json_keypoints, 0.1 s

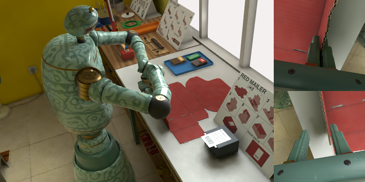R 385 -155 905, 2 0 -100, 100 10 2, 40. L 388 24 837, 7 -1 -100, -99 -9 -7, 3. Base. Camera 109 -1281 1845, 12 81 -58, 96 -24 -13
{"right": {"points": [382.8, -155.0, 1025.0, 355.4, -158.0, 904.4, 415.4, -152.2, 905.7]}, "left": {"points": [379.8, 25.0, 956.9, 376.7, 22.9, 836.5, 399.2, 24.9, 838.0]}, "base": [0.0, 0.0, 0.000]}

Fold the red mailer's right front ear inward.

{"right": {"points": [366.5, -156.3, 1024.5, 328.9, -159.2, 903.7, 409.0, -153.7, 905.4]}, "left": {"points": [377.9, 30.0, 957.5, 376.0, 28.0, 837.1, 395.9, 29.3, 838.4]}, "base": [-0.1, 0.0, 0.000]}
